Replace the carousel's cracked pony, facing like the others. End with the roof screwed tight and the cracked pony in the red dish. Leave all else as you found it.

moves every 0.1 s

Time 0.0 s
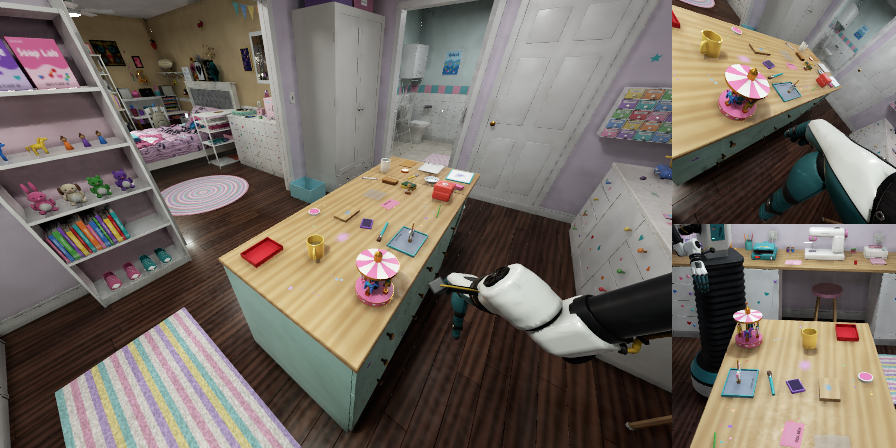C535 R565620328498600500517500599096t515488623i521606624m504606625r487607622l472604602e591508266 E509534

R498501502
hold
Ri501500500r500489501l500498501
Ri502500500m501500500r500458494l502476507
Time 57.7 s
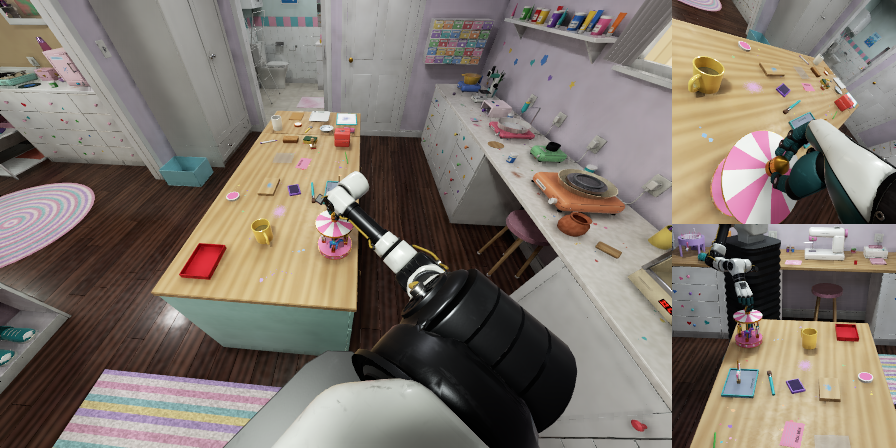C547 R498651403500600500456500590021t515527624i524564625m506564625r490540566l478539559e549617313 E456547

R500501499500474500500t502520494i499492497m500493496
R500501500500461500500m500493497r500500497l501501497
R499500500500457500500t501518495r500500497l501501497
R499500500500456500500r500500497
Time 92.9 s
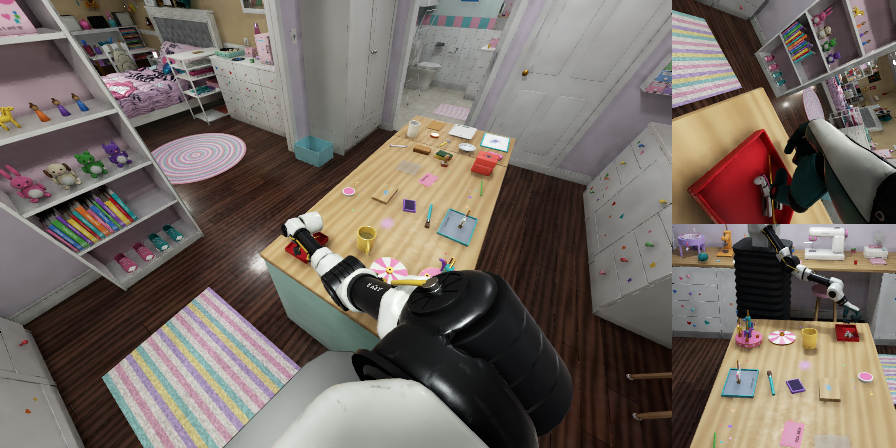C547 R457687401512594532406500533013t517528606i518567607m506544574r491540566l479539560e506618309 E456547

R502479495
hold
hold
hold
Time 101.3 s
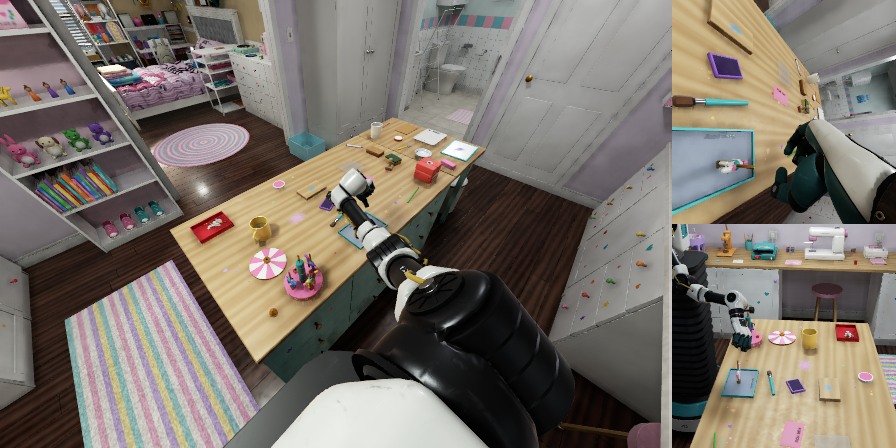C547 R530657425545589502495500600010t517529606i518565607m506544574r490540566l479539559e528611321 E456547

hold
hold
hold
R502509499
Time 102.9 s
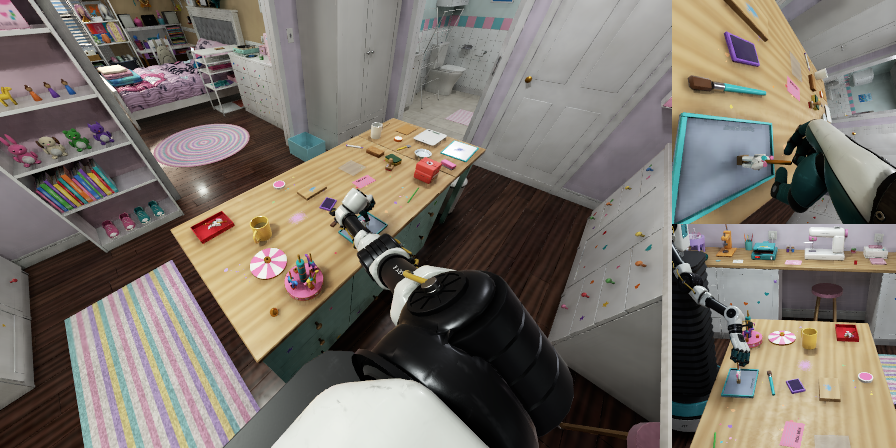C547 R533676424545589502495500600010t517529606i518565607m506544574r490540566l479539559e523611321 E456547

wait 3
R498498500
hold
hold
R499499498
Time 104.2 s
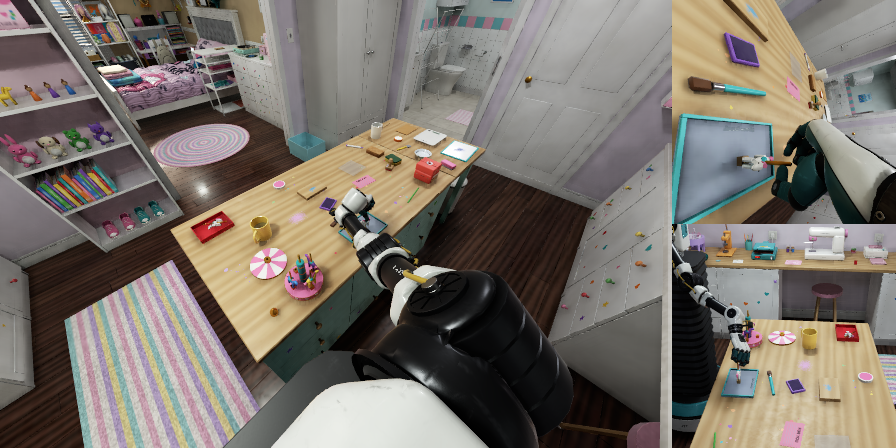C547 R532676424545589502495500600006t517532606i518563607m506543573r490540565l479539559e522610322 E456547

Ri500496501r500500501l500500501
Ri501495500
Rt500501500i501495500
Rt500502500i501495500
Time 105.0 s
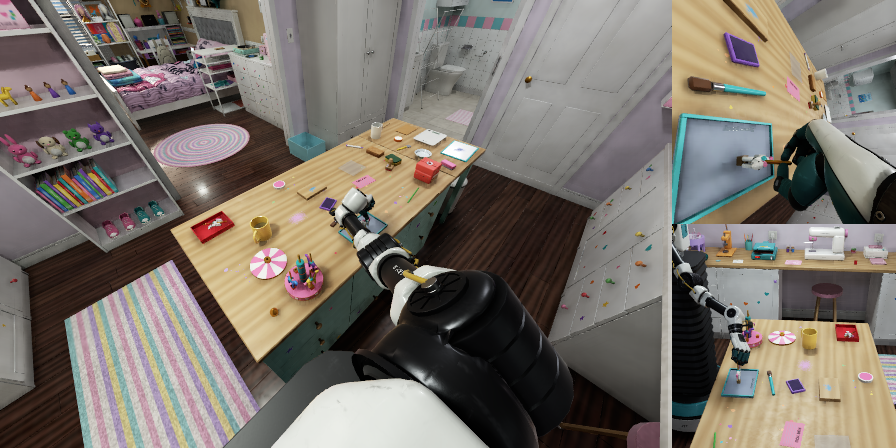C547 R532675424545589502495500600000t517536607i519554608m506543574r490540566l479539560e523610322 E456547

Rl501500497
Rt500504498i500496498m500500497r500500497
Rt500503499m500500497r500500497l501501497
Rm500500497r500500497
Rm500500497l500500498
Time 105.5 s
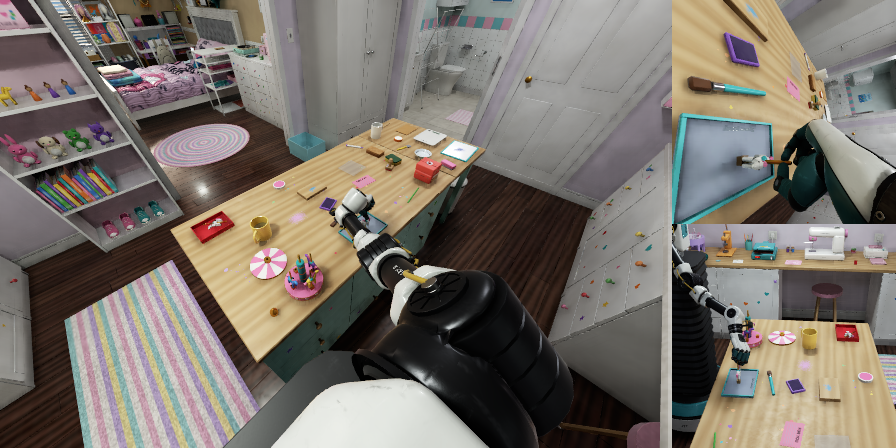C547 R532675424545589502495500600000t518536606i519553608m507544569r490540561l479540555e523610322 E456547

Rm500500497r500501498l500501498
hold
R499495499
R500490500
R501486500
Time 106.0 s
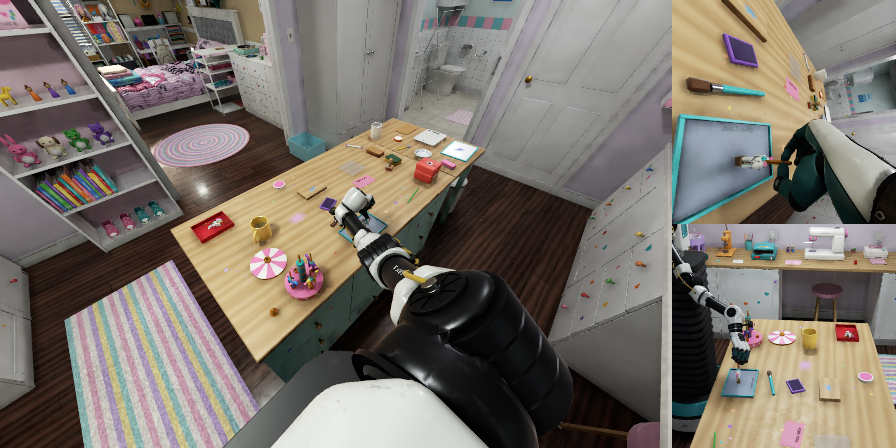C547 R533674424546589502495500600000t518536606i519553608m507544567r490541559l479541554e523611322 E456547

R500484499
R494480498500497500500
R483476495500493500500
R471474491500488501500
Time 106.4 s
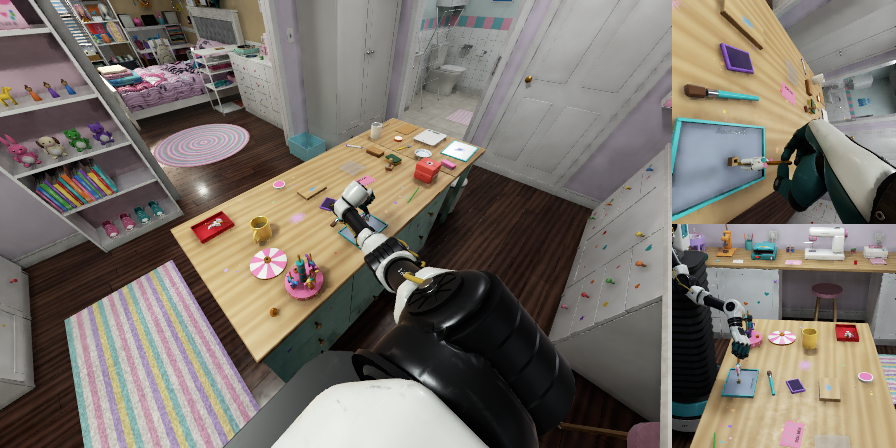C547 R530666424545589504490500600000t518536606i519553608m507544567r490541559l479541554e528613319 E456547

R460473488499485501500
R453473487499483500500
R450474487499482500500
R449475486499482501500
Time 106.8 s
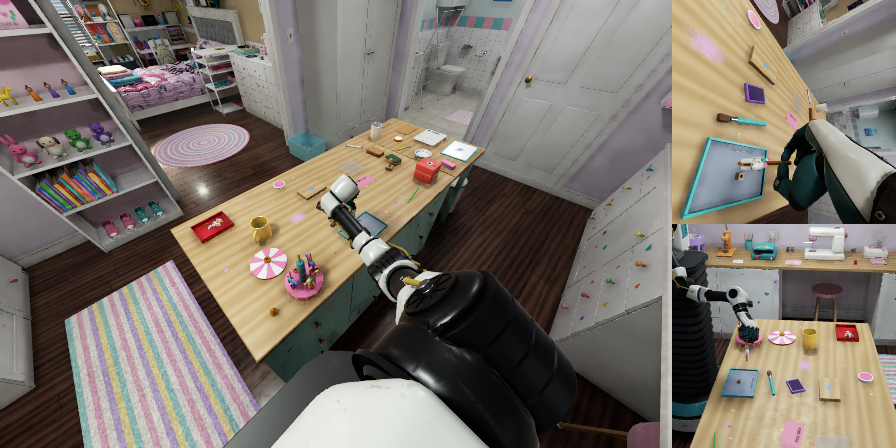C547 R513655419542589514468500595000t518536606i519553608m507544567r490541559l479541554e528616315 E456547

R450476486499482501500
R450477487499483501500
R450478487498483501500
R454479488499484500500
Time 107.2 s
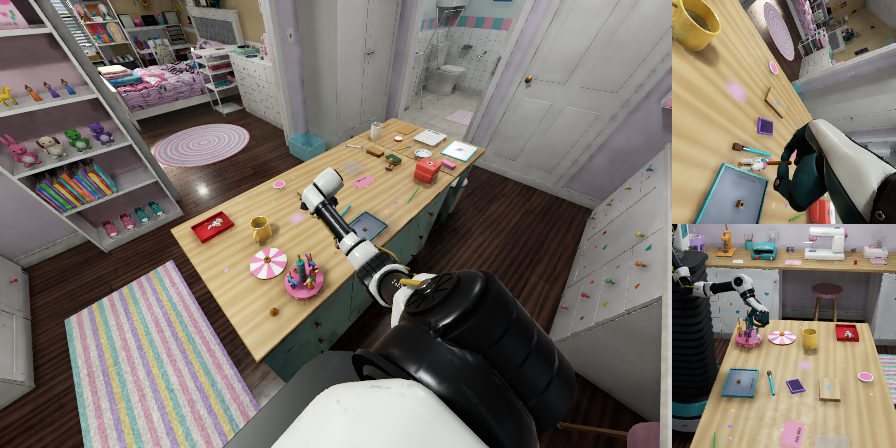C547 R493646414537590523445501584000t518536606i519553608m507544567r490541559l479541554e521618314 E456547

R462484490499487500500
R475490493499491500500
R487495497
hold
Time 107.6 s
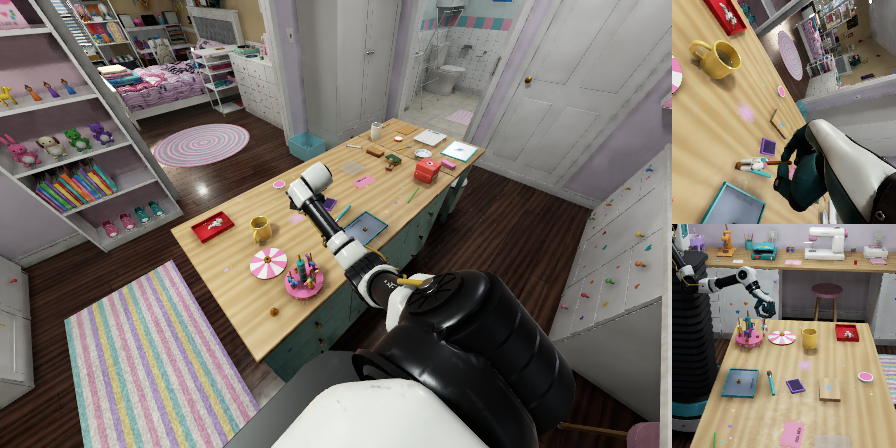C547 R482641411533590527434502575000t518536606i519553608m507544567r490541559l479541554e516618313 E456547

hold
hold
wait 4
R498501500
hold
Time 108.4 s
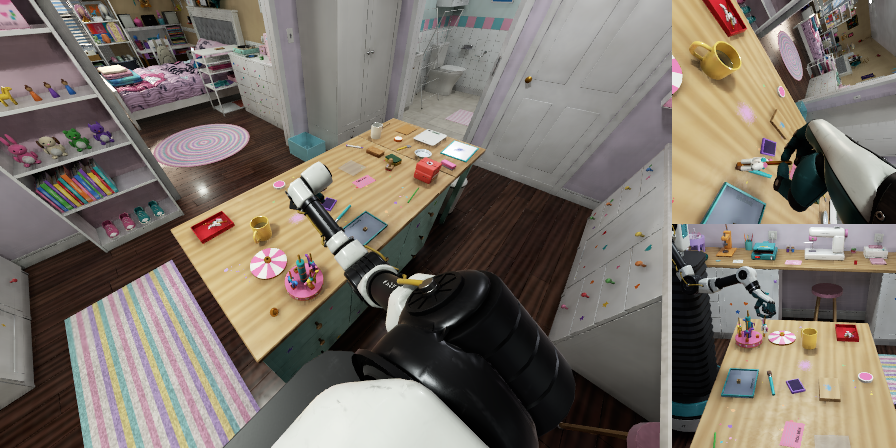C547 R482641411533590527434502575000t518536606i519553608m507544567r490541559l479541554e515618313 E456547

hold
hold
B501503498
B502510493
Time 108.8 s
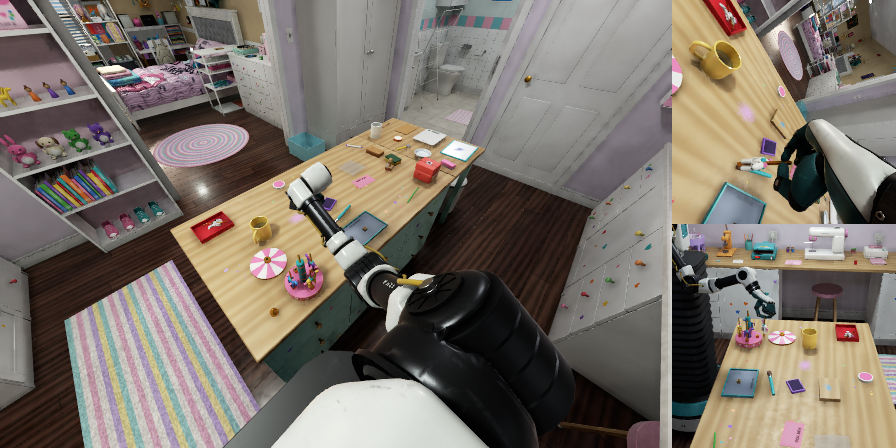C547 R481641411533591527434502575000t518536606i519553608m507544567r490541559l479541554e515618313 E456547

B505521485
B508533478
B511543471
B513551465
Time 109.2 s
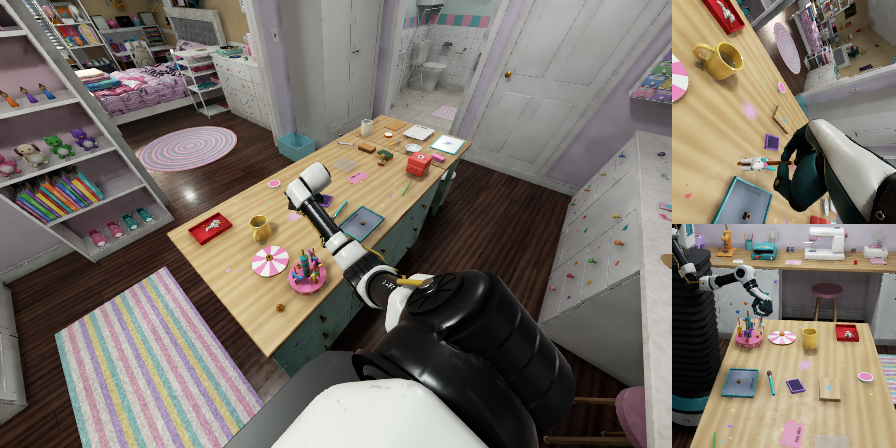C547 R481641411533590527434502575000t518536606i519553608m507544567r490541559l479541554e515618314 E456547

B514557460
R499501501500500500500 B516561457
B517563456
B516562457
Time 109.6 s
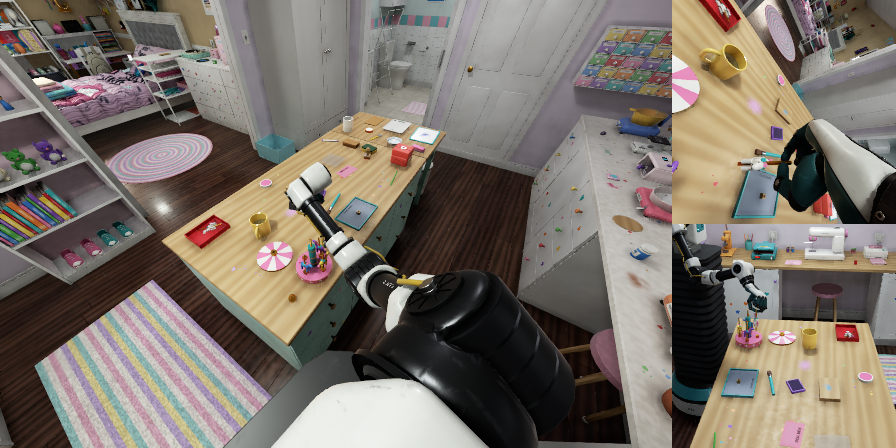C547 R481641411533590527434501575000t518536606i519553608m507544567r490541559l479541554e516618316 E456547

B515560458
B514555462
B513550466
B511541471
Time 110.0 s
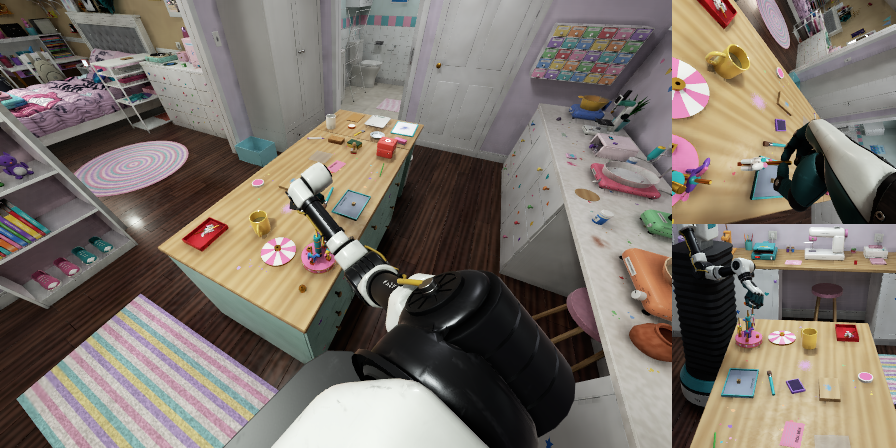C547 R482641412533590527434501575000t518536606i519553608m507544567r490541559l479541554e517618316 E456547

B508532478
B505521486
B502510493
B503506495
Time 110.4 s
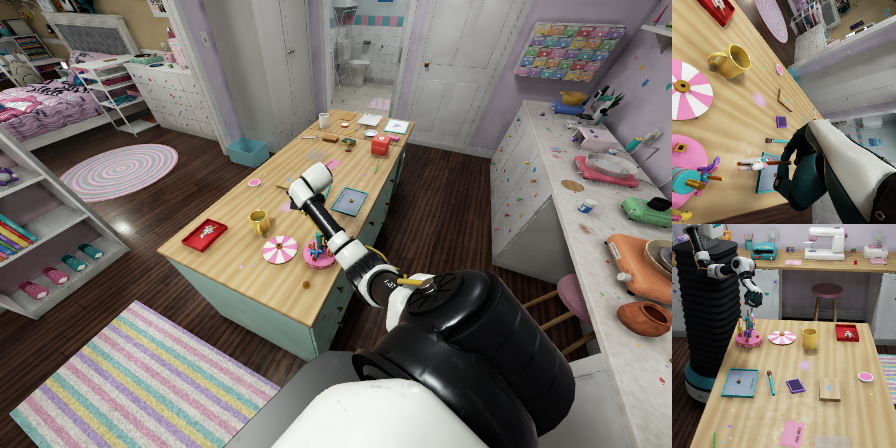C547 R482641412533590527434501575000t518536606i519553608m507544567r490541559l479541554e517618314 E456547

R500500501 B508511490
B516520482
B524530474
B531538467
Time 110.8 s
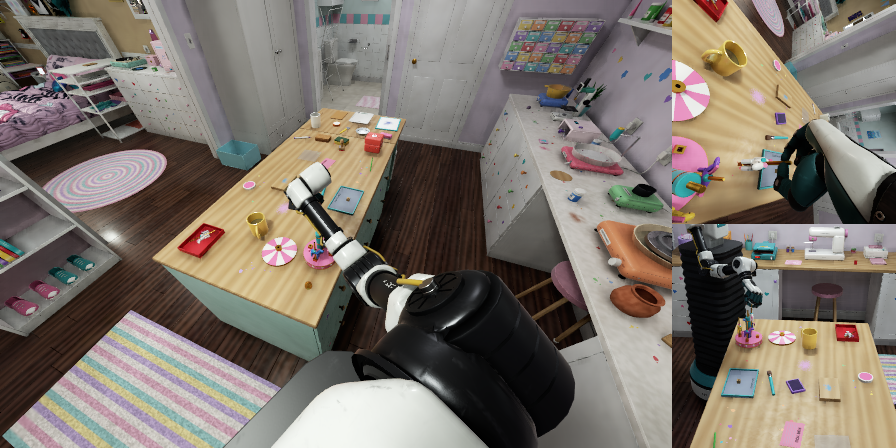C547 R480641411533591527434501575000t518536606i519553608m507544567r490541559l479541554e515618314 E456547

B535543462
B539548458
B540549457
B541549456
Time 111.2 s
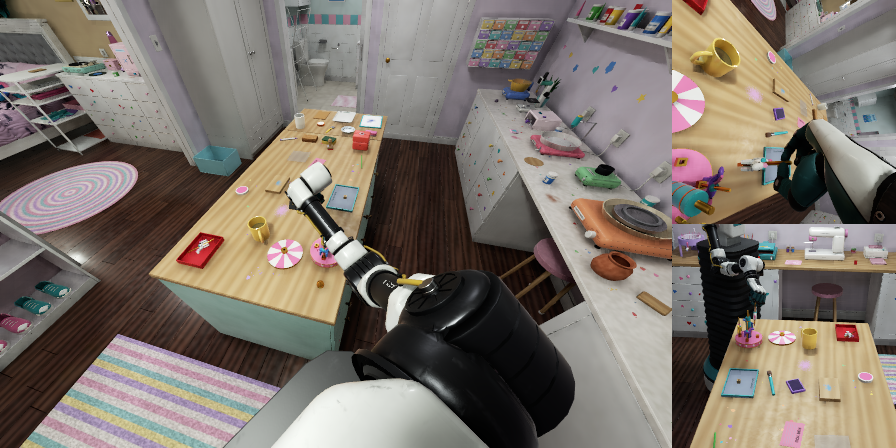C547 R482641411533590527434502575000t518536606i519553608m507544567r490541559l479541554e519618313 E456547

B541548457
B535544462
B529540466
B523532473
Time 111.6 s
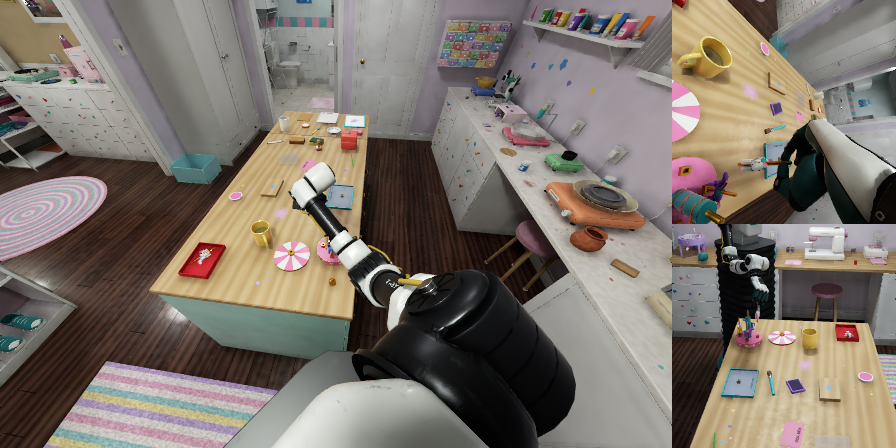C547 R485641413533590527434502575000t518536606i519553608m507544567r490541559l479541554e523618317 E456547

B517522481
B511512489
hold
hold
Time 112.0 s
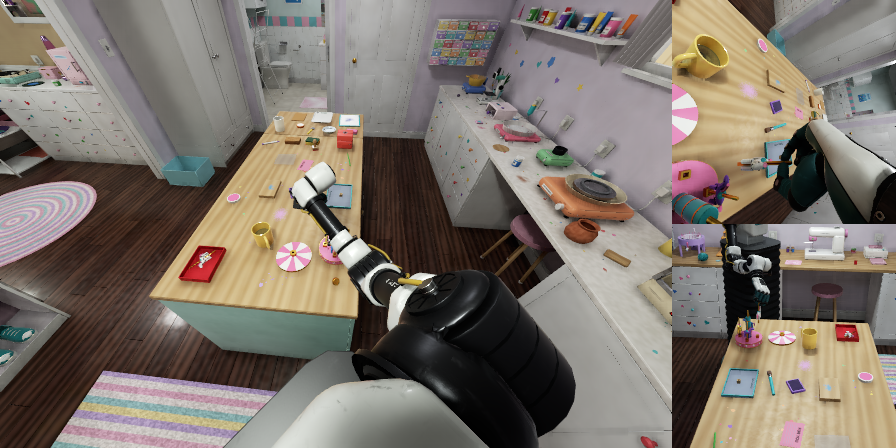C547 R485642413533590527434502575000t518536606i519553608m507544567r490541559l479541554e522618315 E456547

hold
hold
hold
hold
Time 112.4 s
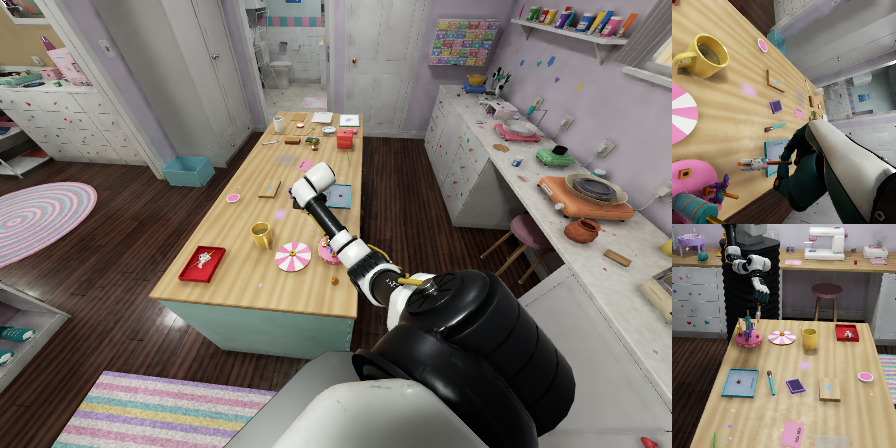C547 R485641413533590527434502575000t518536606i519553608m507544567r490541559l479541554e521618315 E456547

hold
hold
R502509489501499501500
R504519478502498502500
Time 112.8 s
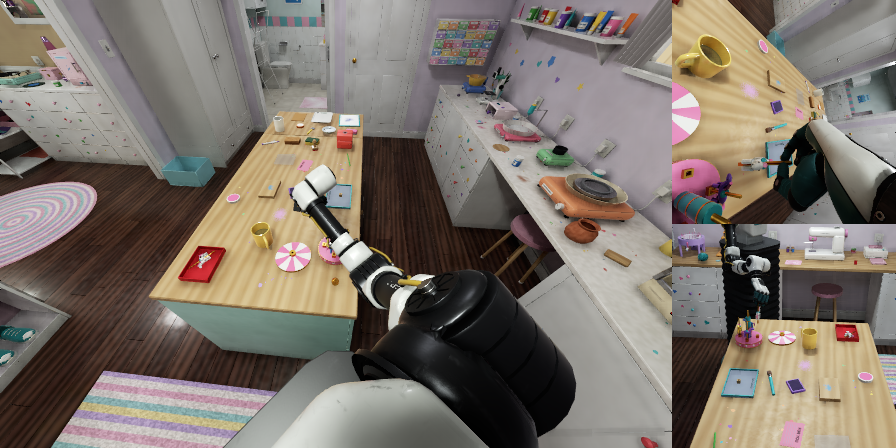C547 R485644410532591528434501575000t518536606i519553608m507544567r490541559l479541554e522619314 E456547

R506528471502497502500
R507531471502496502500
R505532476501496503500
R503528483501497503500
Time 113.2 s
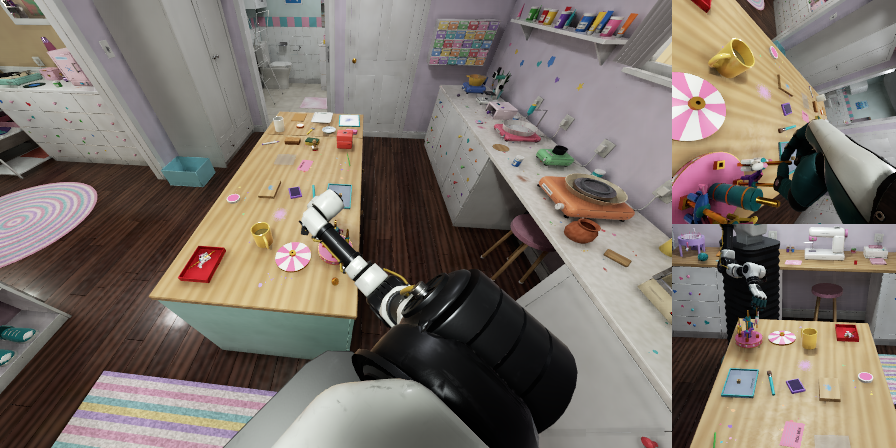C547 R487656401527591532430496571000t518536606i519553608m507544567r490541559l479541554e532626304 E456547

R502522490
R501517495
R500510498
hold
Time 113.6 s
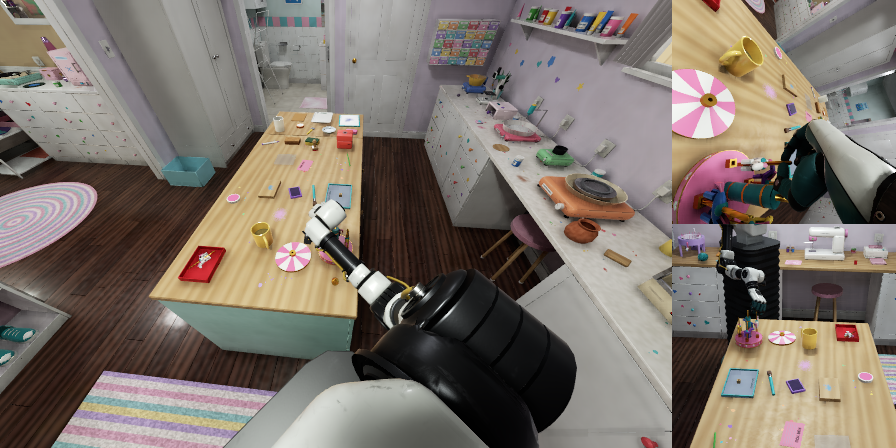C547 R488662399526591532429495571000t518536606i519553608m507544567r490541559l479541554e534628300 E456547

hold
hold
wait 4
R499505500501498501500
R499509501501497501500
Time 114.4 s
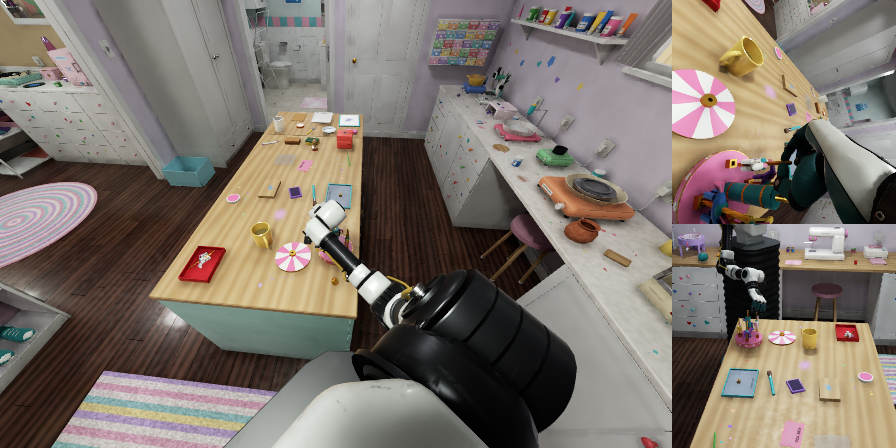C547 R488662399526591533429495570000t518536606i519553608m507544567r490541559l479541554e534628300 E456547

R499512500500497501500
R499511500
R499511499
R499509499
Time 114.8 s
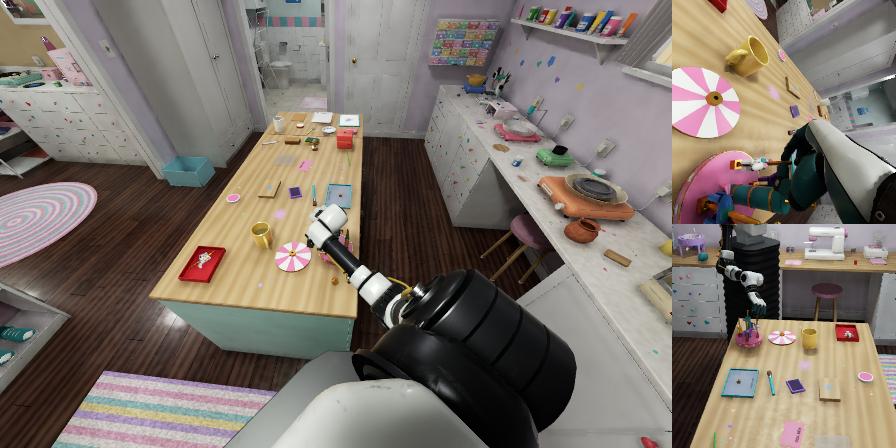C547 R488667399524591533427494568000t518536606i519553608m507544567r490541559l479541554e534628299 E456547

hold
R500502499
hold
hold
R500502499
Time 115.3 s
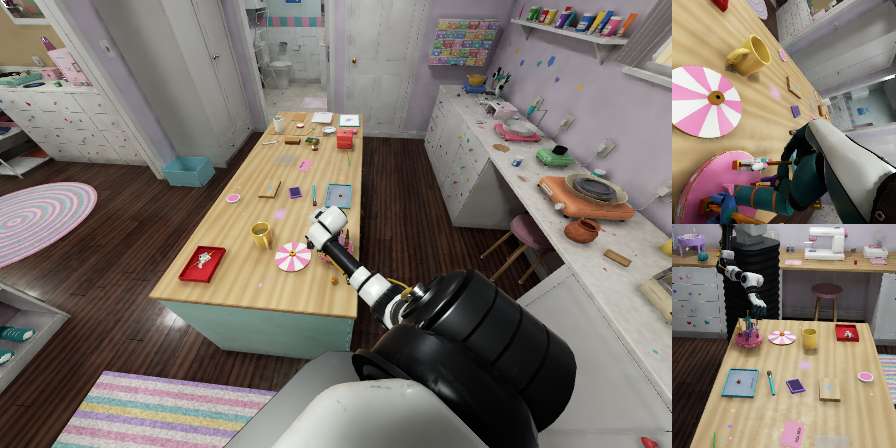C547 R488668399524591533427494568000t518536606i519553608m507544567r490541559l479541554e534629299 E456547

R500505499
R499506499
R499506499
hold
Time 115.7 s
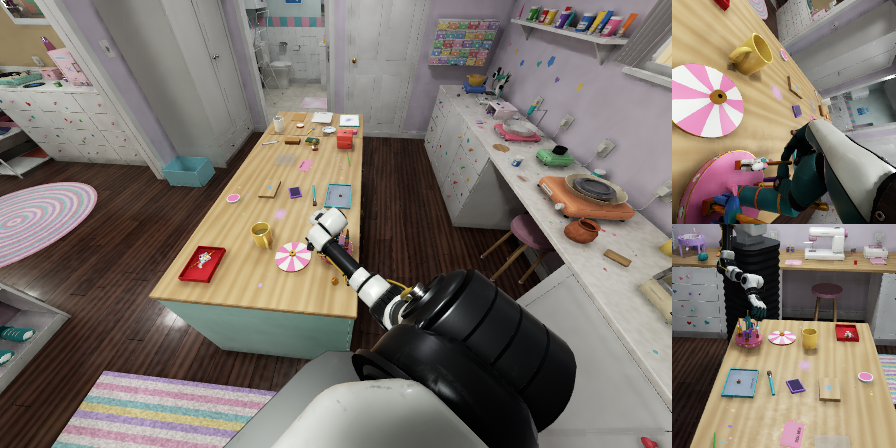C547 R488670399524591533427494568000t518536606i519553608m507544567r490541559l479541554e534629299 E456547

hold
hold
Rt499503498i500498499
Rt500501500i500499500
Rt500499500i500501500
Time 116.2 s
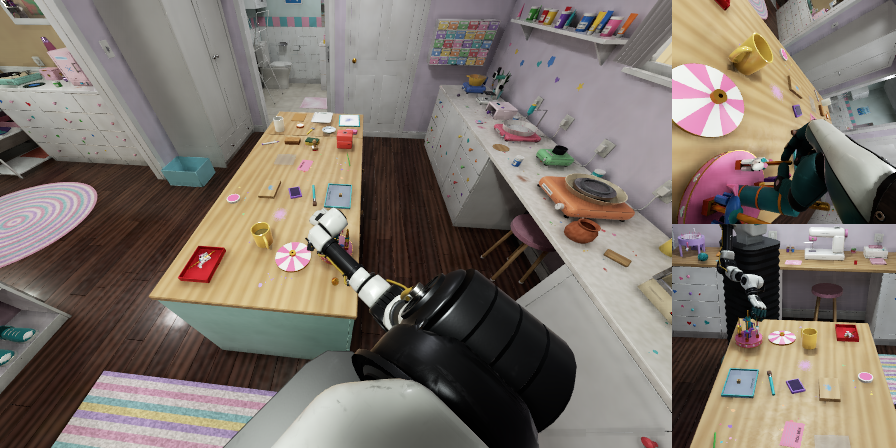C547 R488670399524591533427494568000t517536606i519553608m507544567r490541559l479541554e534629299 E456547

Rt501496501i500503500
Rt500494501i499505499
Rt500491500i499511499m500500502r500500502l500499502
Rt500496500i499509500m500501504r500499504l500499504
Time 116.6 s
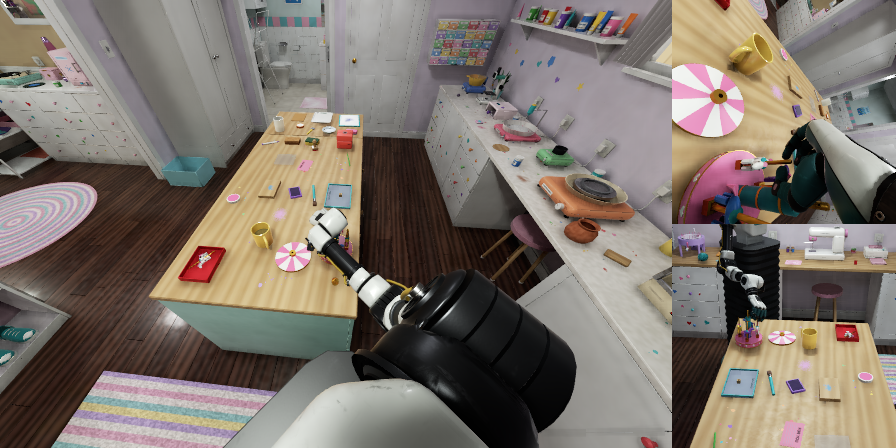C547 R488670399524591533427494568007t517530607i518559607m507544567r490541560l479541554e534629299 E456547

Rm500499505r500499504l500499504
R500499500t499496500i499507501m500500505r500500504l501499503
R500491500t497489500i498512500r500500502l500499502
R497482499501499499500m500500502r500500502
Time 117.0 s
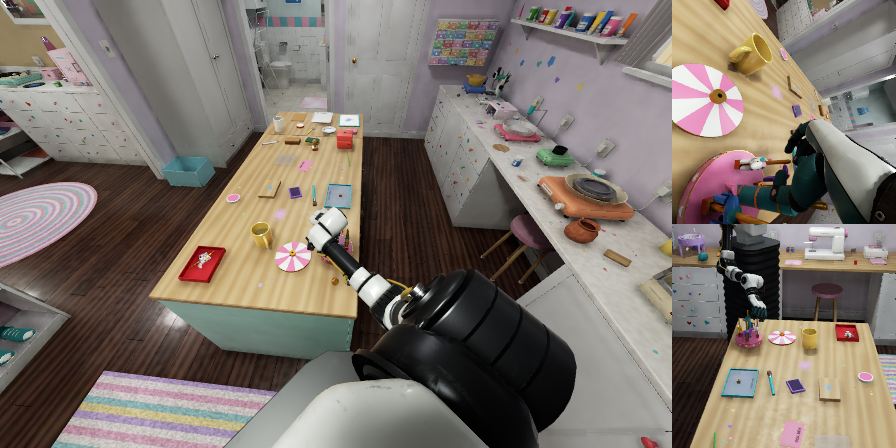C547 R488669399524591533427494568018t516524607i517571608m507544573r490540565l479539558e534629299 E456547

R486485495501497498500t499494500l500500501
R473495491502495497500t501498500
R460509489504492495500
R454521487505490494500
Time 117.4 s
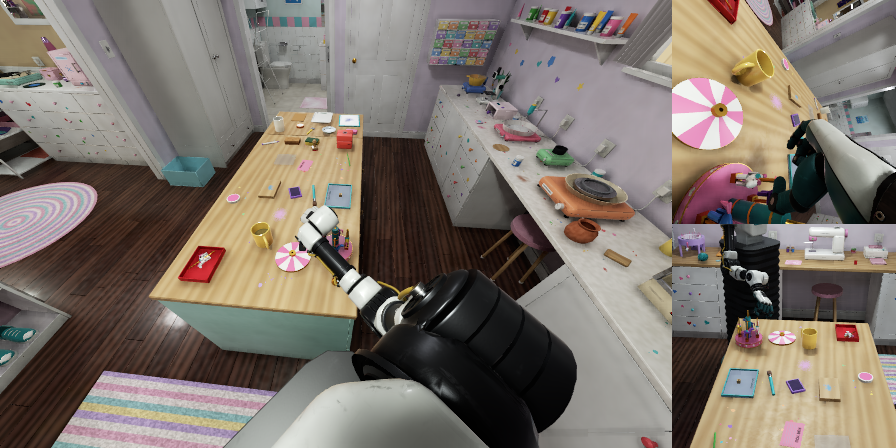C547 R478666397525589538422495563027t516518607i516577608m507543574r490540566l479539559e526630297 E456547

R453529487505490494500
R455531487505490495500
R460533488505491495500
R466533489504491495500
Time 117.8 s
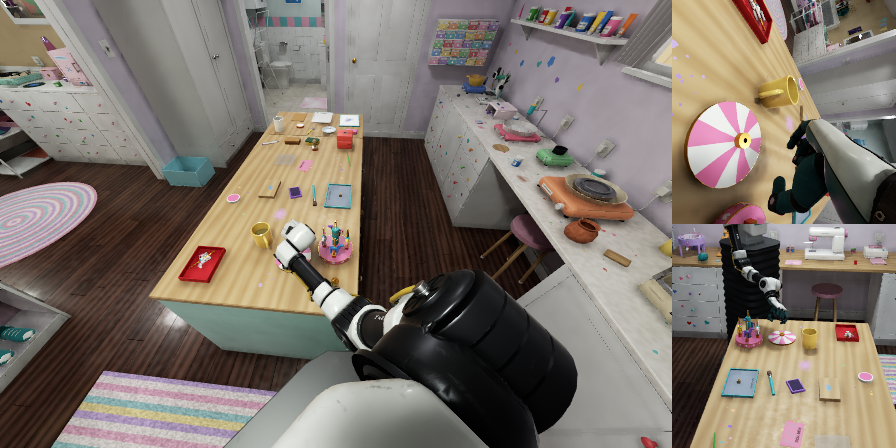C547 R462676393526585546415498552027t516518607i516577608m507543574r490540566l479539559e510630292 E456547

R478530493503494497500
R490524497502497499500
R498515498
R500507498500499500500
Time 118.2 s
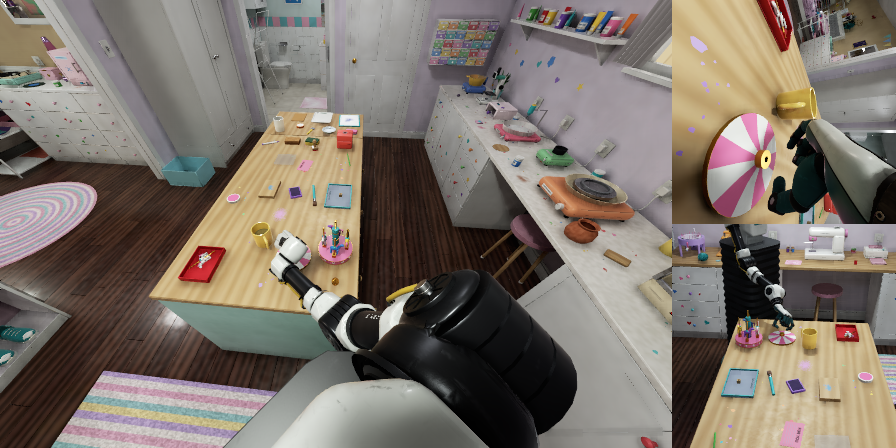C547 R454688391526582551411500546027t516518607i516577608m507543574r490540566l479539559e505628292 E456547

hold
hold
R500500500
R500504500t500502500i500499500
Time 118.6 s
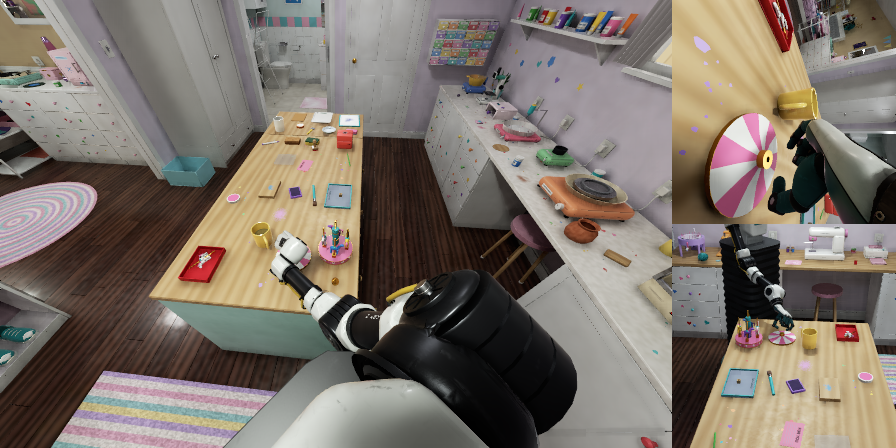C547 R454688391526582551411500545027t516518607i516577608m507543574r490540566l479539559e505628292 E456547

R499511499t500505499i500496499m500500499r500500499l500500499
R499516499500501500500t500501500i500499500m500500501r499500500l501500500
R499516499t500503499i500497499m500500499r500500499l500500499
R500514500t501502500i501496500m500500501r500500501l500500501
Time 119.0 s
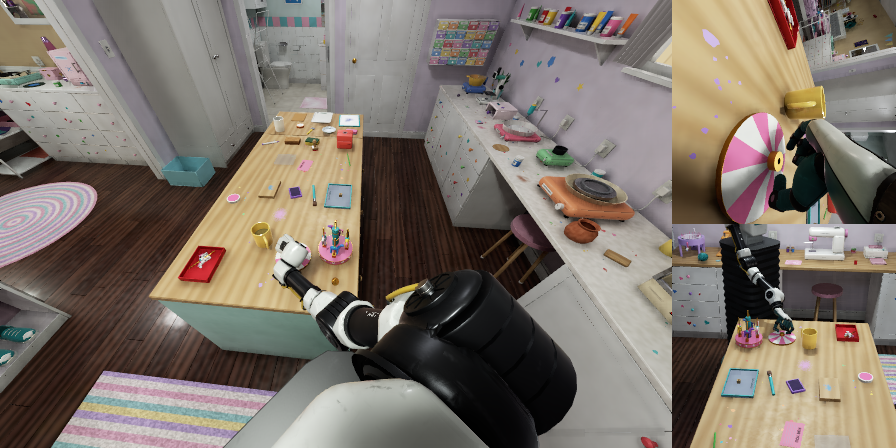C547 R454694391527582551411500546022t516521606i517574607m507543574r490540565l479539559e503627294 E456547

R500512499t500501500i500498500m500501500r500501500
R500508499t501504499i501495499m500500498r500501498l500500498
R499504499t500501500i500499500m499500500r500500501l501500500
Rt500504499i500495499m500500499r500500499l501500499
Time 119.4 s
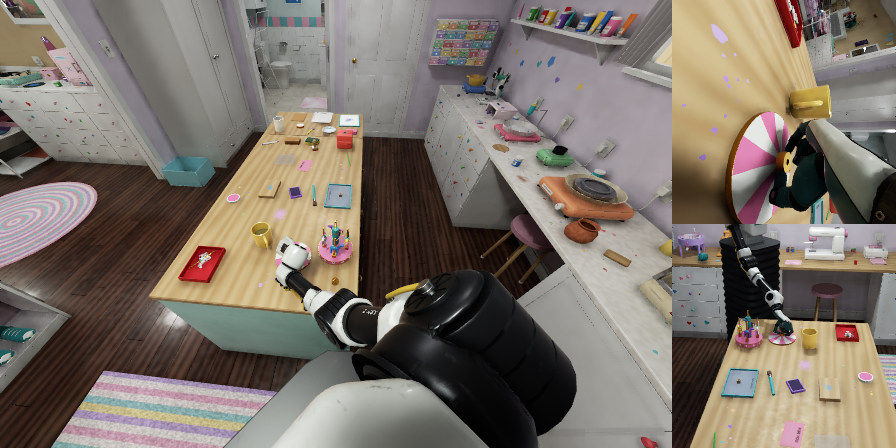C547 R454697391526582551411500546017t517524606i517569607m506543573r490540565l479539559e502626295 E456547

Rt500500501i500499500m500500501r500500501l500500501
Rt500503499i500496499m500500499r500500498l500500499
Rt501503501i500496502m500500501r500500501l500500501
Rt501504500i500497501
Rt500499500i500501500
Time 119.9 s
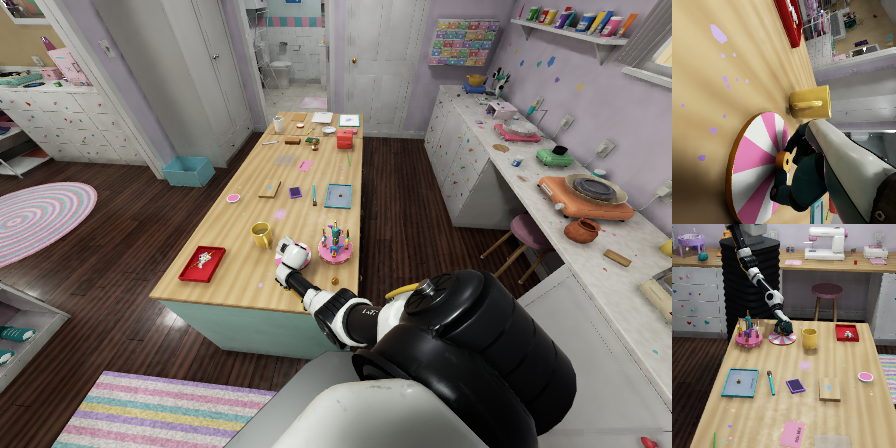C547 R454697391526582551411500546013t517527606i517566608m506543574r490540566l479539559e502626295 E456547

Rt500503499i500497498m500500499r500500499l500500499
Rt500507497i501493496m500500497r500500497l501500497
Rt501509497i502491497
Rm500500497r500500497l501501497
